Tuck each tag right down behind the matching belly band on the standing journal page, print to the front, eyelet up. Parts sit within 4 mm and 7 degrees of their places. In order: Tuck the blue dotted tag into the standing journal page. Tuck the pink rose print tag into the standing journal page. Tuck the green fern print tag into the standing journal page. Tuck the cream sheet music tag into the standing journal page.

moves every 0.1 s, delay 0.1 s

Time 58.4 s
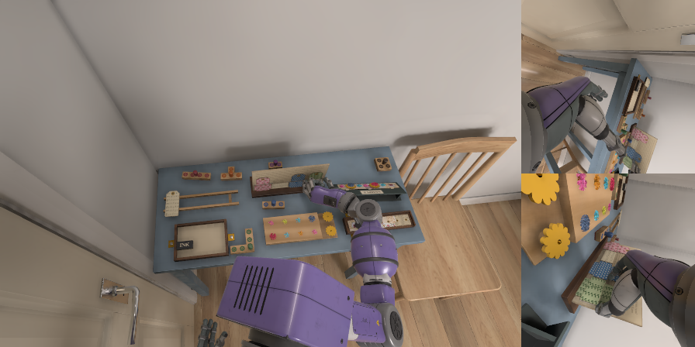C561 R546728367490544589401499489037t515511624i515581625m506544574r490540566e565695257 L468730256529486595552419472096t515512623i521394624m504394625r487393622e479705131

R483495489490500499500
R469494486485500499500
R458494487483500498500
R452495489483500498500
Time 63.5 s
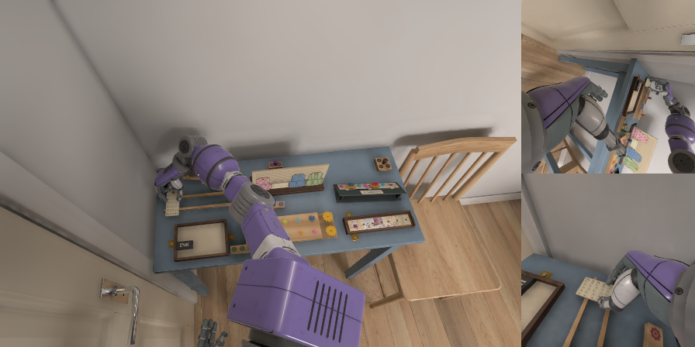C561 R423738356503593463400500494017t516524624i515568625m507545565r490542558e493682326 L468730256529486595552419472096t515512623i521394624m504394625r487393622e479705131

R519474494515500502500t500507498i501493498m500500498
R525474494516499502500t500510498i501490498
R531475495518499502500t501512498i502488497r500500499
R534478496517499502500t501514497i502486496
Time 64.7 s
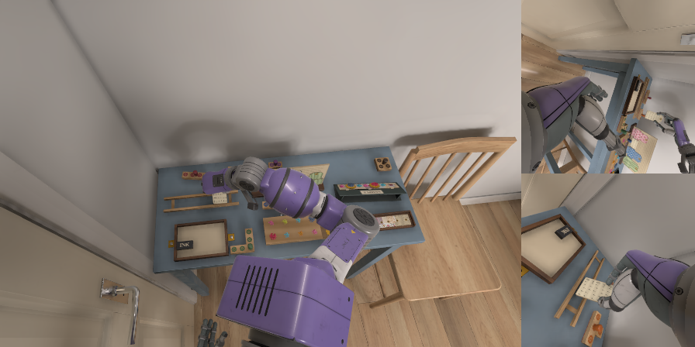C561 R468716355495591541400498491017t516524624i515567625m507545563r490543556e557683310 L468730256529486595552419472096t515512623i521394624m504394625r487393622e479705131

R546499495518500501500e534502445
R545499495518500501500e531495445
R545499496518499501500e529487446
R545500499517499501500t501515496i503485496e526481450
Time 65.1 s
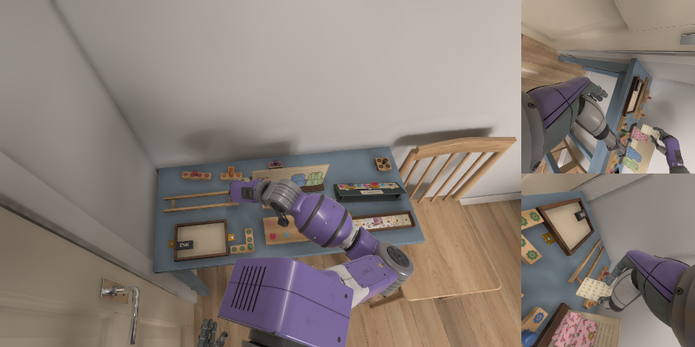C561 R487715353493576564400499491017t516524624i515567625m507545563r490543556e572683286 L468730256529486595552419472096t515512623i521394624m504394625r487393622e479705131

R545501502517500502500t500513497i502487497m500501499e522474458
R544502506518500502500t500506499i501494499e522464470
R539502510519500502500
R536503515519500502500i501494498
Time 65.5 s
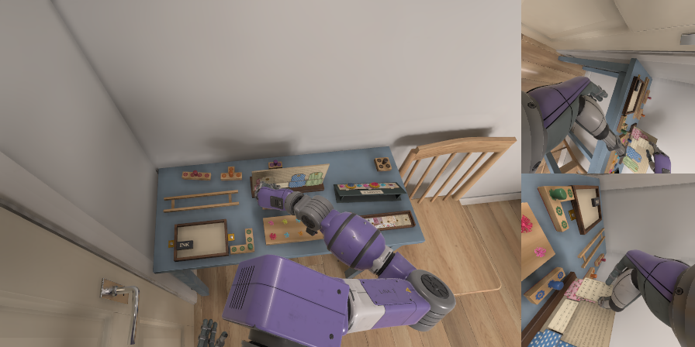C561 R507714355491556582401499489018t515524624i515567625m507545562r490543556e583671268 L468730256529486595552419472096t515512623i521394624m504394625r487393622e479705131

R526504515516500501500t500509498i501492498
R514503511512500501500t501511497i502490497
R505501506508500501500t501513497i502488497
Rt500506498i500494498
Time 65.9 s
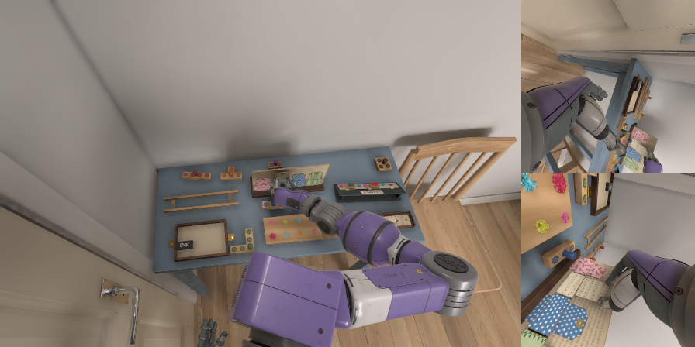C561 R516715361490537592401499489018t515524624i516567625m507546562r490543556e588655274 L468730256529486595552419472096t515512623i521394624m504394625r487393622e479705131

hold
hold
R499500501499500501500i501494499
R498499502499500502500
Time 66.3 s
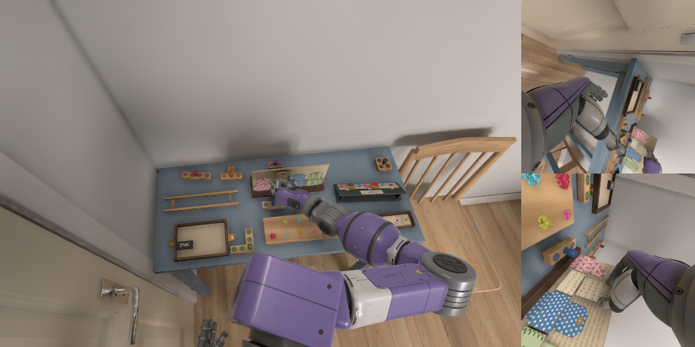C561 R517715361490536593401499489018t515523624i515567625m507546562r490543556e587655274 L468730256529486595552419472096t515512623i521394624m504394625r487393622e479705131

R499500502499500502500
R500500502
R500501502
R499502502
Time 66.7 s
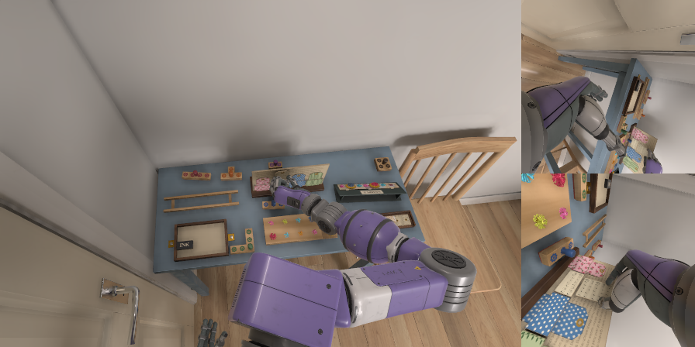C561 R516715362489537592401497489018t515524623i516568625m507546562r490543556e587655276 L468730256529486595552419472096t515512623i521394624m504394625r487393622e479705131

R499503502499500500500
R500503502498500500500
R500504501
R500505501498500500500
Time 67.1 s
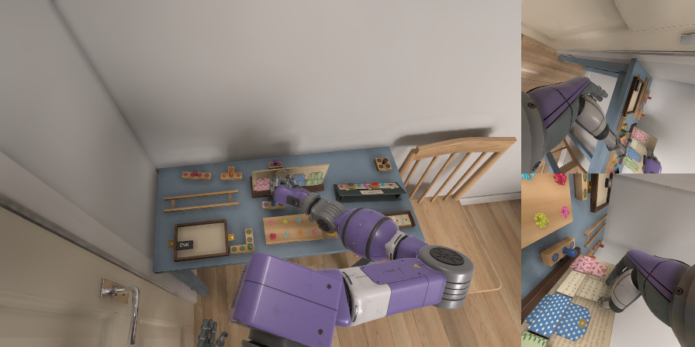C561 R516716363489538592401497489018t515524623i516568625m507546562r490543556e587655277 L468730256529486595552419472096t515512623i521394624m504394625r487393622e479705131

R500505501498500500500
R500505501498500500500
R500505500
R500505500499500500500
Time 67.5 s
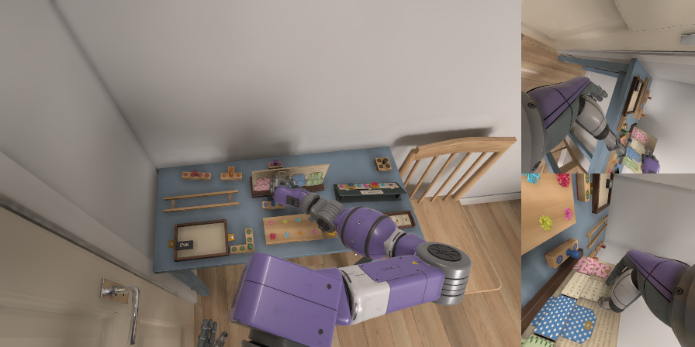C561 R516718363489541591401497489018t515524623i516568625m507546562r490543556e587655279 L468730256529486595552419472096t515512623i521394624m504394625r487393622e479705131

R500505500498500500500
R500505501
R500505501499500499500
R500505500499500499500
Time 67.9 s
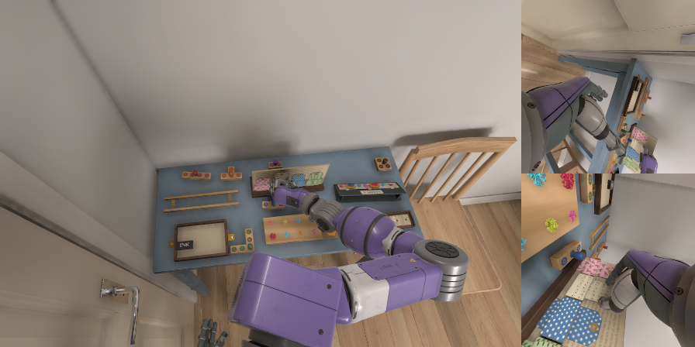C561 R516721363489543590401497489018t515524623i516568625m507546562r490543556e586655280 L468730256529486595552419472096t515512623i521394624m504394625r487393622e479705131

R500505500
R500505500499500500500
R500505500
R500506500
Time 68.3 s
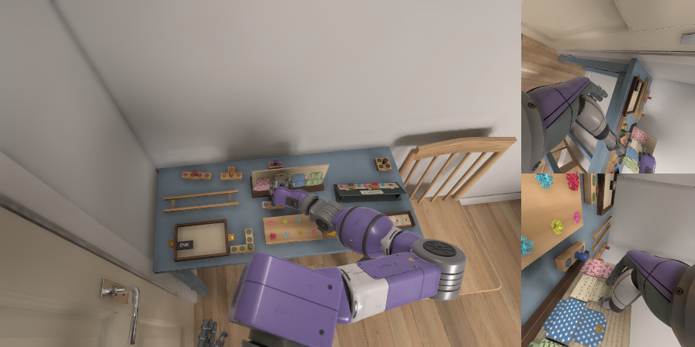C561 R516723363489544589401497489018t514524623i516568625m507546562r490543556e586656281 L468730256529486595552419472096t515512623i521394624m504394625r487393622e479705131

R500506500
R500506500e499499505
R500506500499500500500e499499505
R501505500
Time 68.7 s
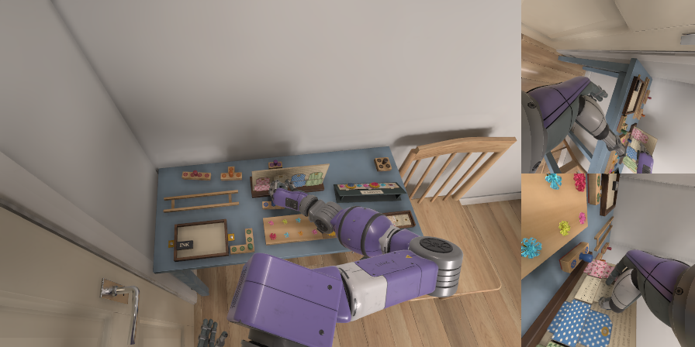C561 R516726363489544589401497489018t514524623i515568625m507546562r490543556e585657282 L468730256529486595551419472096t515512623i521394624m504394625r487393622e479706131

R500505500
R500506500
R500504499
R500502499
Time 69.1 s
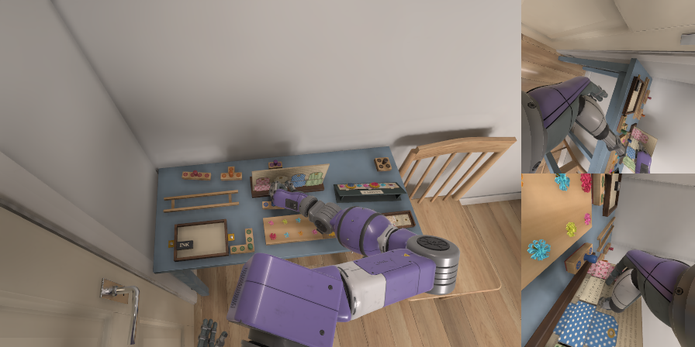C561 R516728364489544589401497489018t514524623i515568625m507546562r490543556e585658284 L468730256529486595552419472096t515512623i521394624m504394625r487393622e479706131

Rt502508499i501493498
Rt502506499
Rt502509499i501491498
Rt502506499i501494498m500499501r500500501
Rt502497500i500504500m500499505r500498504
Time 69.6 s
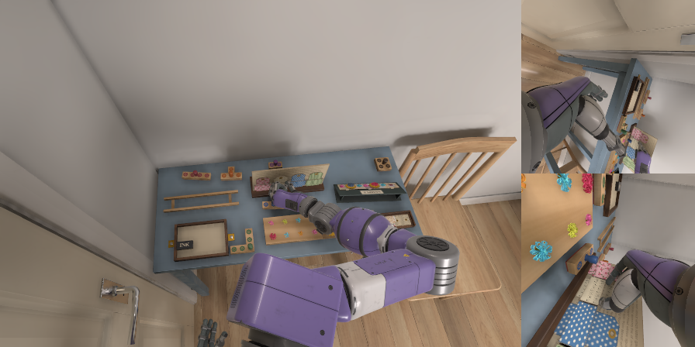C561 R516728363489544589401497489018t514524624i515568625m507546562r490543556e585658283 L468730256529486595552419472096t515512623i521394624m504394625r487393622e479706131

Rt502487501i500515501m500499507r500498508
Rt501484501i499518501m500497509r500500507
Rt502483500i500516500m500499508r500499506
hold
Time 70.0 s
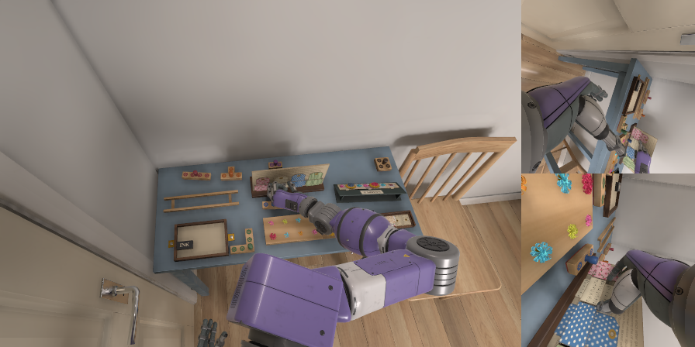C561 R516728363489545589401497489035t515512625i515583626m507543571r490542563e585658283 L468730256529486595552419472096t515512623i521394624m504394625r487393622e479706131

Rt500496500i500502500
Rt500501500
R500499498
R501499494
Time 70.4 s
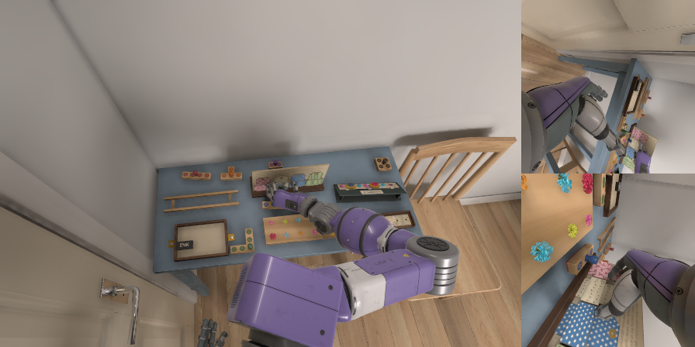C561 R516728363489545589401497489044t515506624i515587626m507543574r490540566e585658283 L468730256529486595552419472096t515512623i521394624m504394625r487393622e479706131

R502494485
R503484474
R504473471
R503466476
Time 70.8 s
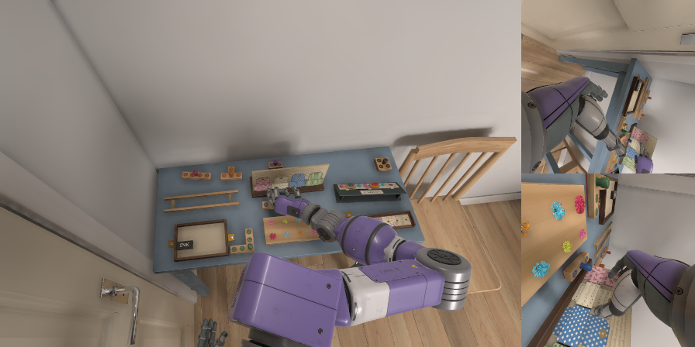C561 R517723355489545589401497490043t515507624i515587626m507543574r490540566e587656276 L468730256529486595552419472096t515512623i521394624m504394625r487393622e479706131

R501467484
R501474491
R501484496
hold
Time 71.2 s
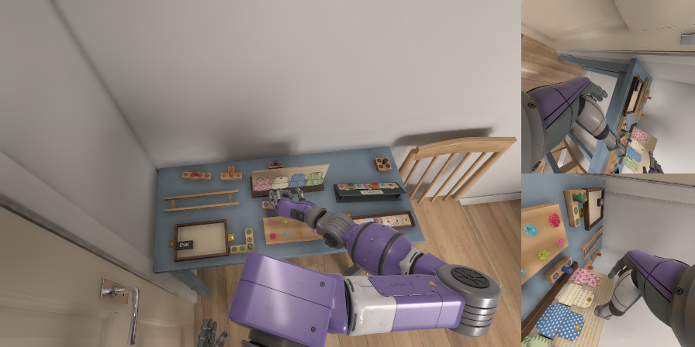C561 R518710349489545589401497489043t515507624i515587626m507543574r490540566e589647266 L468730256529486595552419472096t515512623i521394624m504394625r487393622e479706131

R500499500
hold
hold
hold
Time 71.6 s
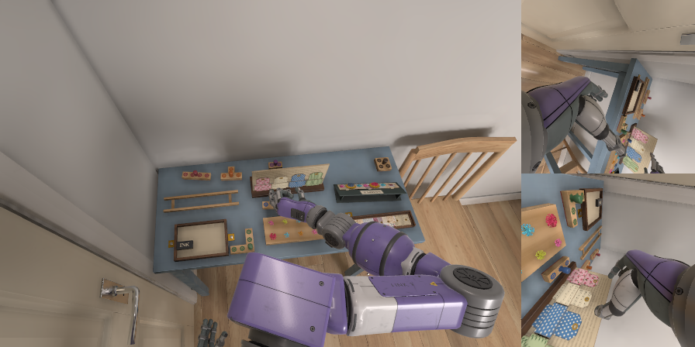C561 R518710348489545589401497489043t515507624i515587626m507543574r490540566e590645265 L468730256529486595552419472096t515512623i521394624m504394625r487393622e479706131

hold
hold
hold
hold
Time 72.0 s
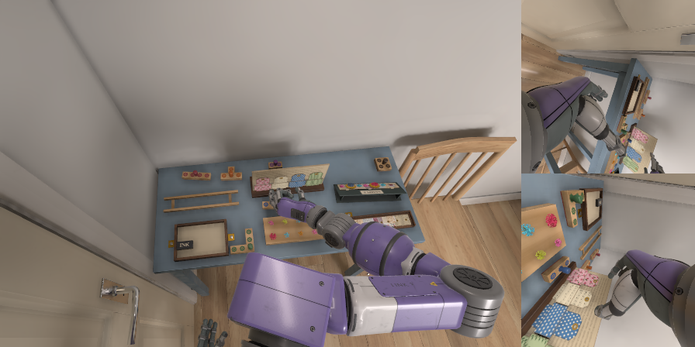C561 R518710348489545589401497489043t515507624i515587626m507543574r490540566e590645265 L468730256529486595552419472096t515512623i521394624m504394625r487393622e479706131

done
